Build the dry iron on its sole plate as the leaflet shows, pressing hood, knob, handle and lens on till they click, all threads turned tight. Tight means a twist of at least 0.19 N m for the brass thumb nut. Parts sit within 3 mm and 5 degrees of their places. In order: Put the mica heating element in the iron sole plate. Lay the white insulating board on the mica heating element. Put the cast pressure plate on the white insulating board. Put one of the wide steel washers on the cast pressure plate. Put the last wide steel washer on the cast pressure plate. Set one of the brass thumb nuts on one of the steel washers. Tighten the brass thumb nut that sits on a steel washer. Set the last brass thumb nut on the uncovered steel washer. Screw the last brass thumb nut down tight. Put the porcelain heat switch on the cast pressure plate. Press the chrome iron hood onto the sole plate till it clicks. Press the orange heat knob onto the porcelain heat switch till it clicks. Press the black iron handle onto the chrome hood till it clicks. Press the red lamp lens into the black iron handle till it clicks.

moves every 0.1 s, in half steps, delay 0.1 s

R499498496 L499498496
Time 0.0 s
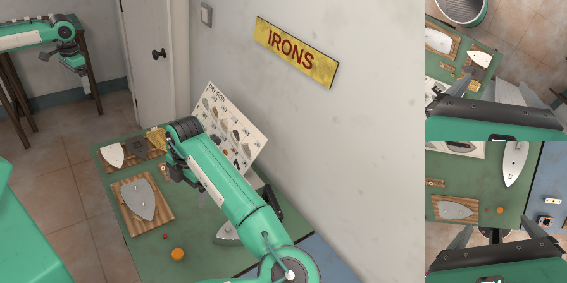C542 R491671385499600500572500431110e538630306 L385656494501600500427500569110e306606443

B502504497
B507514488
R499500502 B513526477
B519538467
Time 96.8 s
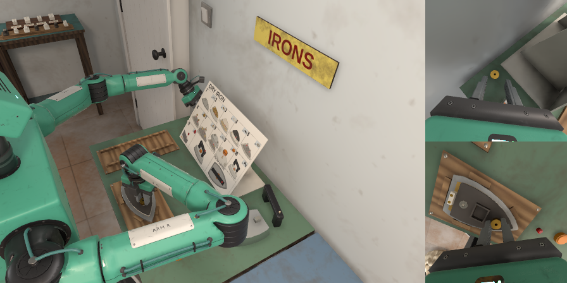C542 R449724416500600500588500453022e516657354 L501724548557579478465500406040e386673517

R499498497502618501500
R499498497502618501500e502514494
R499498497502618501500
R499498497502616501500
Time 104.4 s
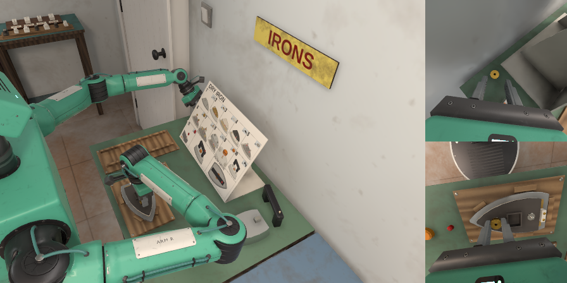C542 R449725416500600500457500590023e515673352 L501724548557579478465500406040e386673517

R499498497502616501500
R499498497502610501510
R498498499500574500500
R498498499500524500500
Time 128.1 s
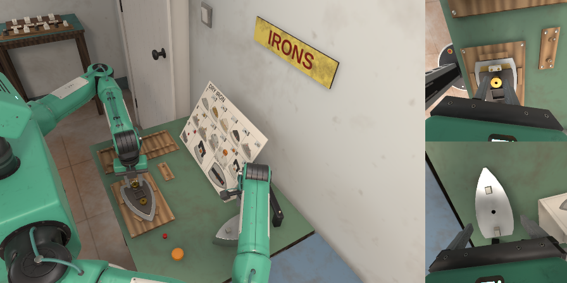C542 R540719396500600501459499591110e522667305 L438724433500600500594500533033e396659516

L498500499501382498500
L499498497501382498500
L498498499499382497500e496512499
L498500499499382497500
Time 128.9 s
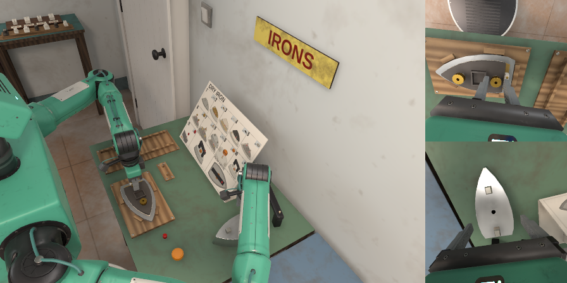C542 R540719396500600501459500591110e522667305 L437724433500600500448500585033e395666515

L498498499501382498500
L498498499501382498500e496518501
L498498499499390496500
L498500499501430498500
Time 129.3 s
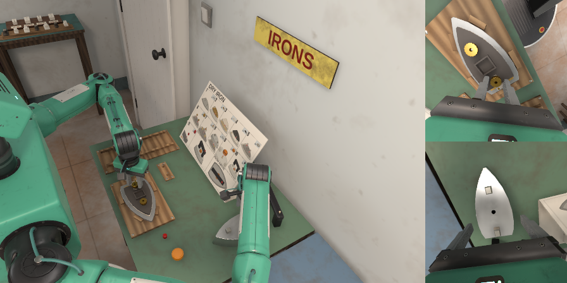C542 R540719396500600501459500591110e522667305 L438724433499600500401499513033e394669515

hold
L499498497500496500500
hold
hold
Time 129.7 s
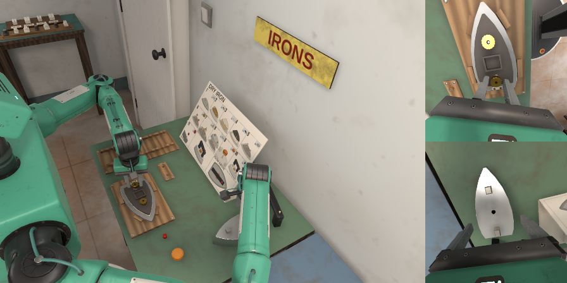C542 R540719396500600501459500591110e522667305 L438724433500600500402500482033e394671515

L498498499500550500482e502486501
L498500499500600500500
L500498500499616502500
L498500499499618502500
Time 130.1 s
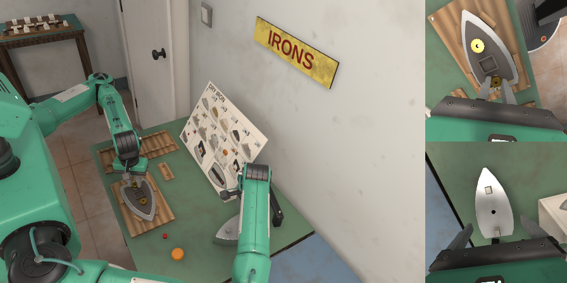C542 R540719396500600501459500591110e522667305 L438724433500600500402500518023e394669515

L498500499499618502500e501482503
L498500499501618503500
L498500499501618503500
L498500499501618503500
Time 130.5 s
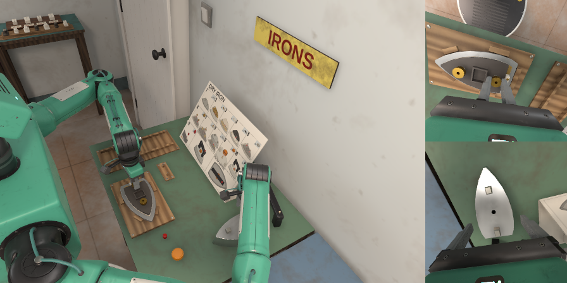C542 R540719396500600501459500591110e522667305 L438724433500600500452501588022e394665516

L498500499501616503500e504484501
L498500499501616503500
L498500499501618503500
L498500499501618503500e504486501
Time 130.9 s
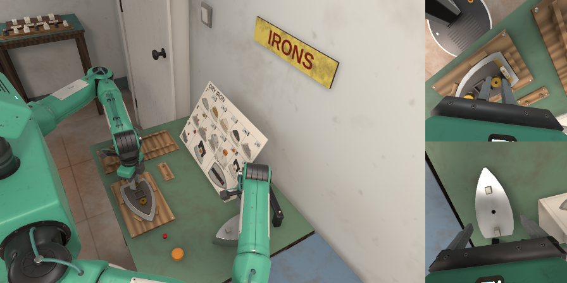C542 R540719396500600501459500591110e522667305 L438724433500600500537500593022e395662516

L498500499501618503500
L498500499501618503500
L498500499499618502500e503486499
L498500499499618502500
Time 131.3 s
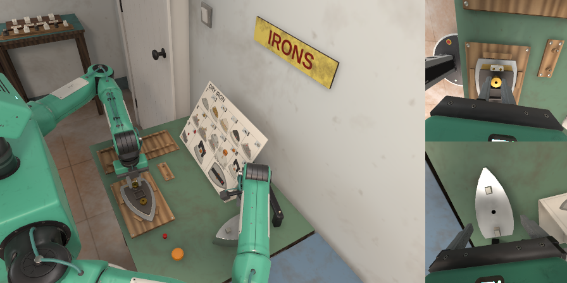C542 R540719396500600501459500591110e522667305 L438724433500600500596500530022e396659515

L498500499499616502500
L498500499499616502500e503484499
L498500499501618503500
L498500499501618503500
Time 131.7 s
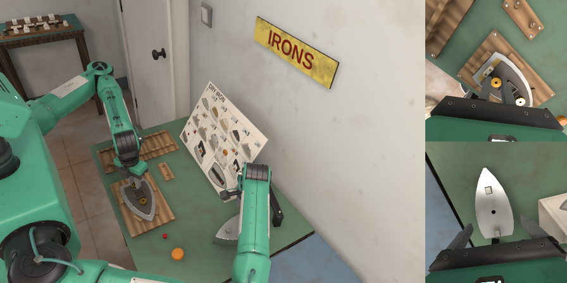C542 R540719396500600500459500591110e522667305 L438724433500600500584500445022e396656516

L498500499501618503500
L498500499501618503500
L498500499501618503500e504484499
L498500499499618502500
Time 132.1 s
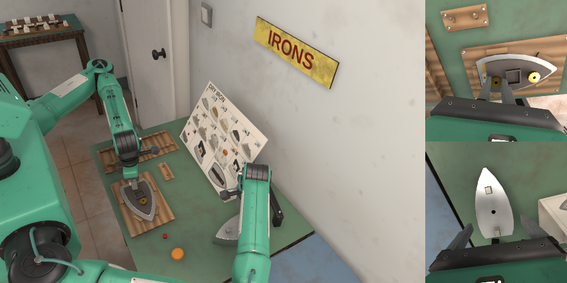C542 R540719396500600501459500591110e522667305 L437724433500600500510500401022e397654515

L498500499499618502500
L498500499501610503511
L498500499500572500500
L500498500500522500500
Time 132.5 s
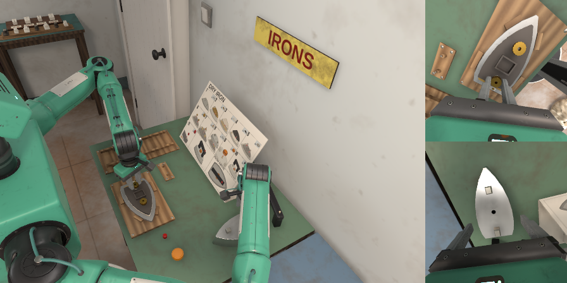C542 R540719396500600501459500591110e522667305 L437724433500600500431500428034e397651515

L498498499500458500500e503498497
L498498499500408500500
L498500499501386498500
L498500499501382498500
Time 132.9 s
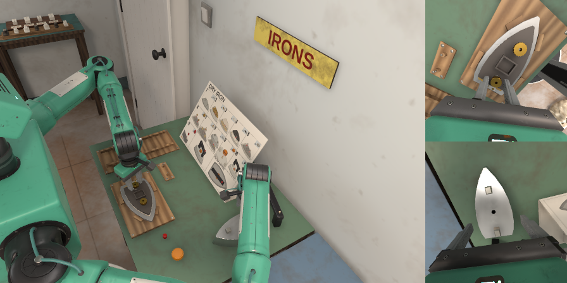C542 R540719396500600501459500591110e522667305 L438724433500600500448500414033e397651515

L498498499499382497500e496512501
L498498499501382498500
L498498499501382498500
L498500499501382498500
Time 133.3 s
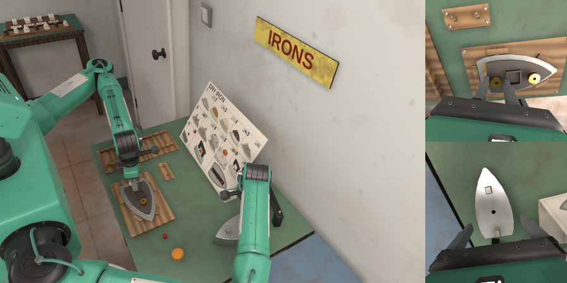C542 R540719396500600501459500591110e522667305 L438724433500600500534500406033e397654515

L498500499501382498500e497510503
L498498499501382498500
L498498499501382498500
L498500499501382498500
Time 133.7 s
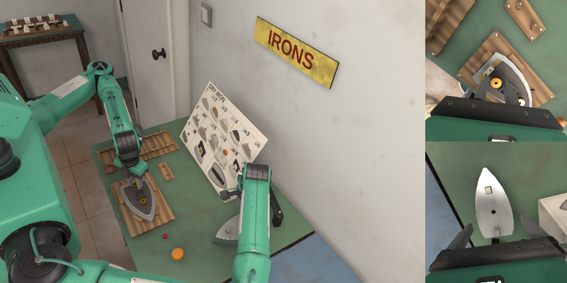C542 R540719396500600501459500591110e522667305 L438724433500600500595500467033e396657516

L498500499501382498500e497514501
L498498499501382498500
L498498499501382498500
L498500499501382498500e497512501
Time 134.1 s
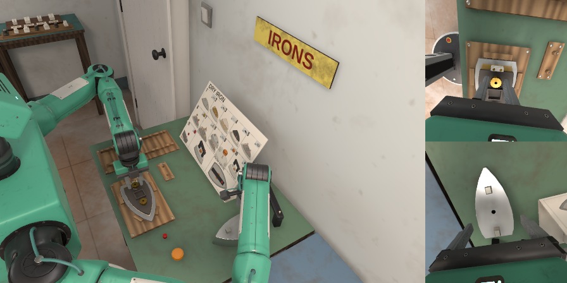C542 R540719396500600501459500591110e522667305 L438724433500600500585500553033e396660516

L498498499501382498500
L498498499499382497500
L499500497499382497500
L498500499501382498500e497512501
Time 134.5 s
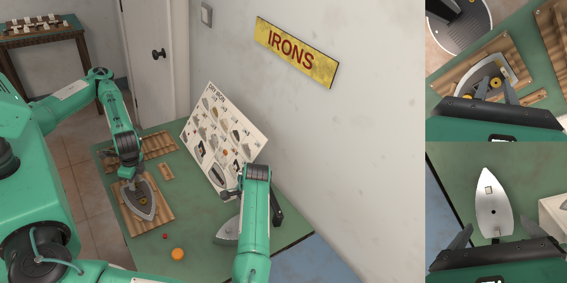C542 R540719396500600501459499591110e522667305 L438724433500600500512500599033e395663516

L498498499501382498500
L498498499501382498500
L498500499501382498500
L498500499501382498500e498514499
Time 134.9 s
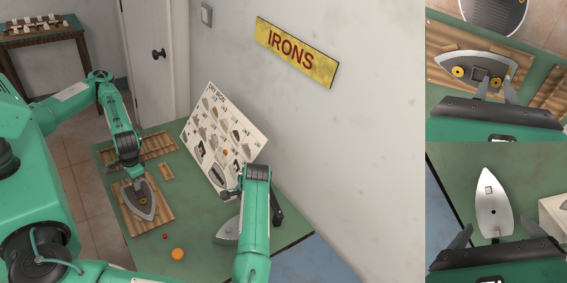C542 R540719396500600501459500591110e522667305 L438724433500600500430500572033e395667515

L498498499499382497500
L499498497499390497500
L498500499501430498500
L498498499
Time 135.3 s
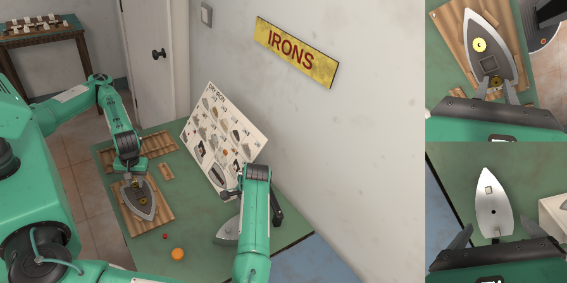C542 R540719396500600501459500591110e522667305 L438724433500600500400500493033e394670515

hold
L498498499500500500500
L498500499500508500482
L498500499500550500500e503488499
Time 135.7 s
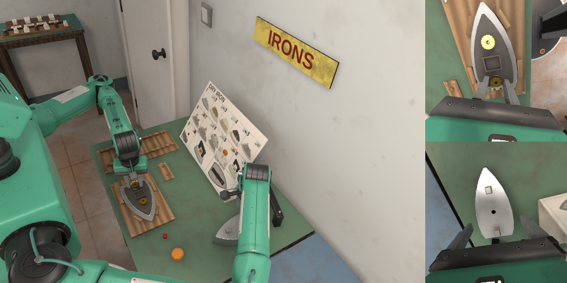C542 R540719396500600501459500591110e522667305 L438724433500600500402500482033e394671515

L498498499499594502500
L498498499499614502500
L498498499501616503500
L498498499501616503500e506480500
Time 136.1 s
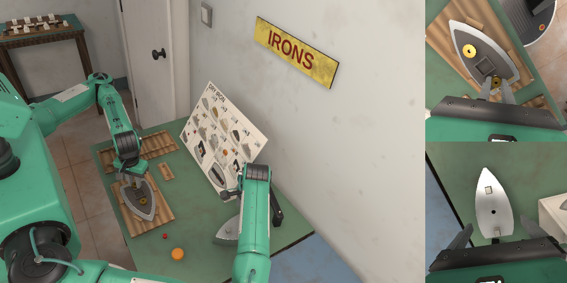C542 R540719396500600501459500591110e522667305 L438724433500600500408500539022e394668515

L498498499501618503500
L498498499501618503500
L498498499501618503500
L498498499501618503500e507478498
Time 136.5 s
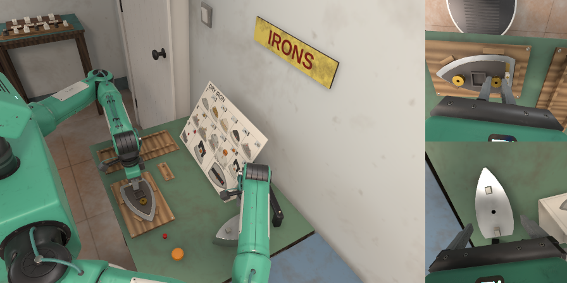C542 R540719396500600501459500591110e522667305 L438724433501600500472501596022e394665516

L498498499501618503500
L498498499501618503500
L497498501501616503500
L497498501501616503500
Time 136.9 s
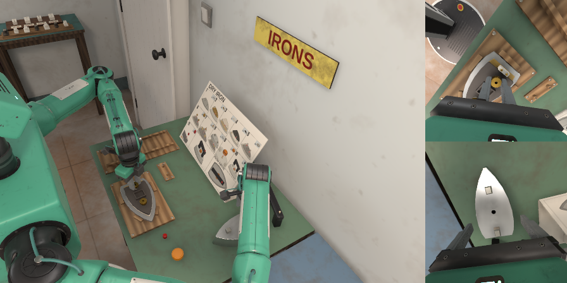C542 R540719396500600501459500591110e522667305 L438724433500600499557500582022e395662516

L497498501501618503500e504484499
L498498499501618503500
L498498499501618503500
L498498499499618502500e503484499
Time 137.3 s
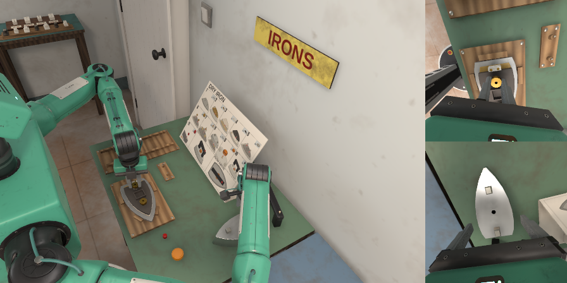C542 R540719396500600501459500591110e522667305 L438724433500600500600500508022e396659516

L498498499499616502500
L500498500501616503500
L500498500501618503500e504484501
L500498500501618503500
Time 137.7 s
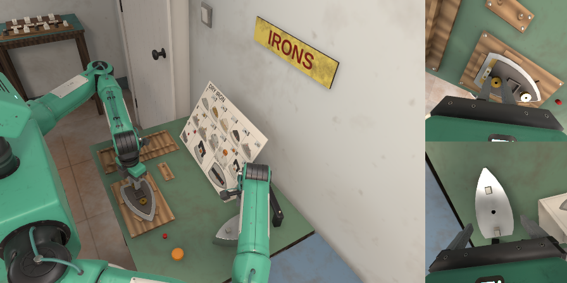C542 R540719396500600501459500591110e522667305 L437724433500600500570500428022e396656515

L498498499501618503500
L498498499499618502500
L498498499499618502500e503482497
L498498499501618503500
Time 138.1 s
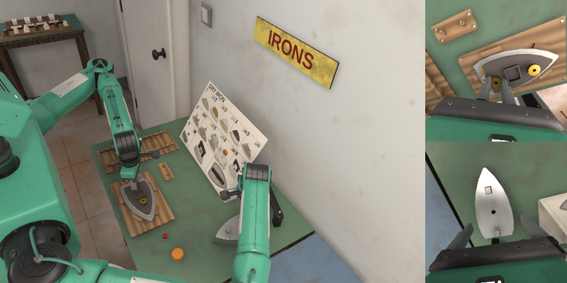C542 R540719396500600501459500591110e521667305 L438724433500600500488500401022e397653515

L499498497501610503511
L499498497500572500500
L499498497500522500500
L498500499500458500500
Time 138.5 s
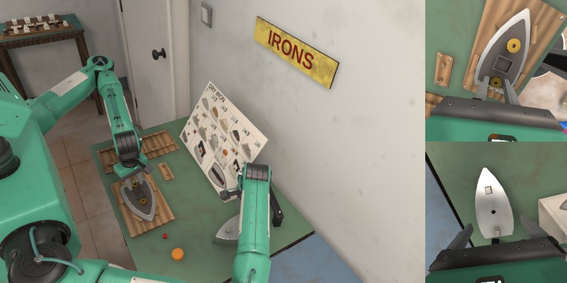C542 R540719396500600501459500591110e522667305 L438724433500600500424500435033e398650515

L498500499501408498500
L497498501501386498500e494512504
L498498499499382497500
L498498499499382497500
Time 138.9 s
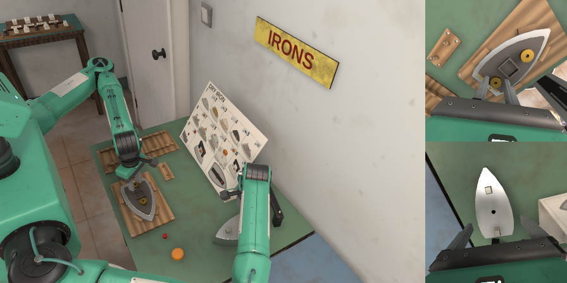C542 R540719396500600501459500591110e522667305 L438724433500600500469500405033e397652515

L498500499501382498500e500512500
L498500499501382498500
L498498499501382498500
L498498499501382498500e500510500
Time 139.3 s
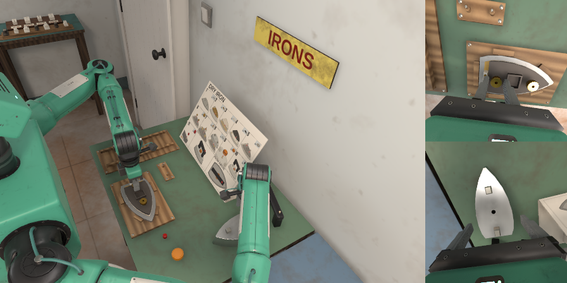C542 R540719396500600501459499591110e522667305 L438724433500600500554500416033e397655515

L498500499501382498500
L498498499501382498500
L498498499499382497500
L498500499499382497500e496512501
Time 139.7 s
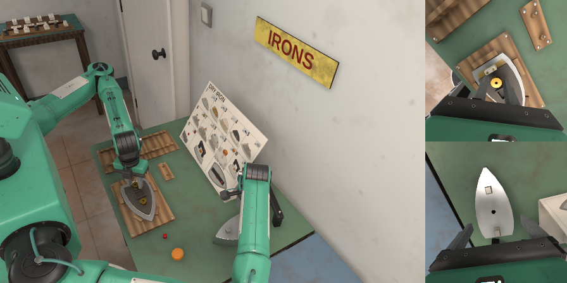C542 R540719396500600501459500591110e522667305 L438724433500600500599500489033e396658515

L498500499501382498500
L498498499501382498500
L498498499501382498500
L498498499499382497500e496512501
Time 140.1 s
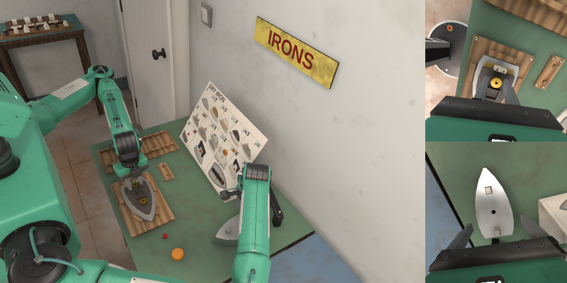C542 R540719396500600501459500591110e522667305 L438724433500600500571500571033e396661516

L498500499499382497500
L498500499501382498500
L498498499501382498500e497514501
L499498497499382497500
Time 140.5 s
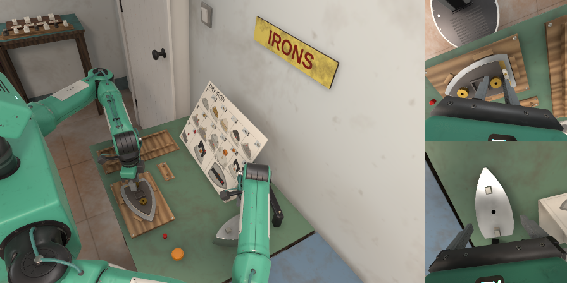C542 R540719396500600501459500591110e522667305 L438724434500600500489500599033e395665516

L498500499499382497500
L498500499501382498500e497514501
L498498499501382498500
L498498499501382498500
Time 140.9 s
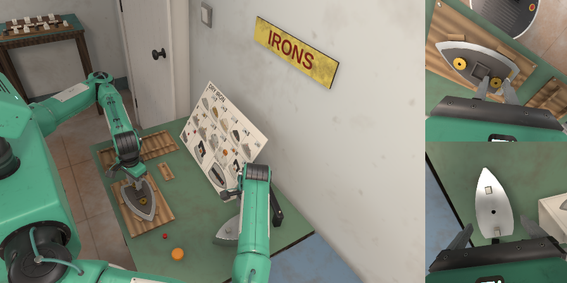C542 R540719396500600501459500591110e522667305 L438725433500600500416500554033e394668515

L498498499499390497500
L498500499499430497500
Le497498501
hold
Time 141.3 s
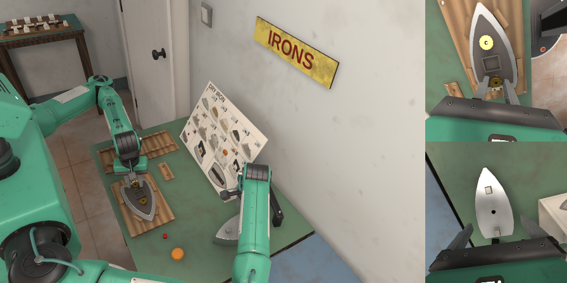C542 R540719396500600501459500591110e522667305 L438724434500600500401500483033e394672515

hold
L498498499499550502482
L498498499501598503500
L498498499501616503500
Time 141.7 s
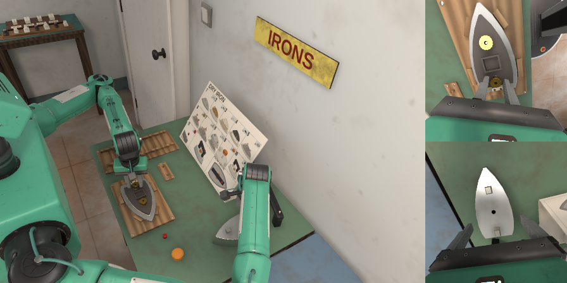C542 R540719396500600501459500591110e522667305 L438725433500600500400500497023e394670515

L498498499499618502500e504480499
L498498499499618502500
L498498499499616502500
L498498499501616503500e507482498
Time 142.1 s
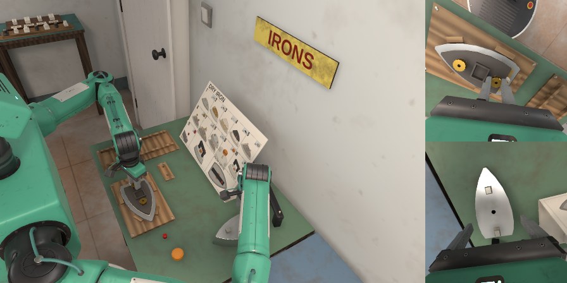C542 R540719396500600501459500591110e522667305 L438725433500600500434500575022e394667516

L498498499501618503500
L498498499501618503500
L498498499501618503500
L498498499501618503500e507482498
